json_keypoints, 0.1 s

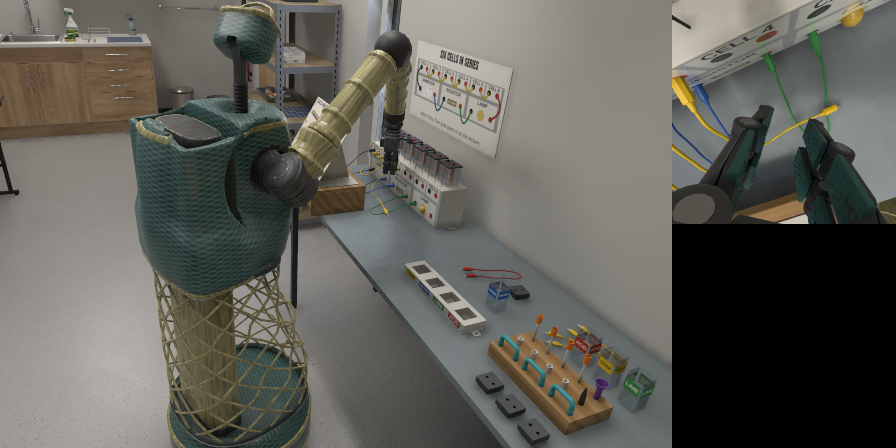R 779 13 176, 2 -2 -100, -86 -51 0, 32. Base. Camera -773 -1303 957, 61 64 -46, 74 -67 5
{"arm": {"points": [776.6, 15.7, 295.5, 801.1, 26.4, 175.6, 756.0, -0.1, 175.5]}, "base": [0.0, 0.0, 0.000]}

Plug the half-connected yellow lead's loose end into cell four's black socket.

{"arm": {"points": [752.8, -3.0, 289.7, 778.6, 1.1, 169.7, 728.3, -12.9, 169.7]}}
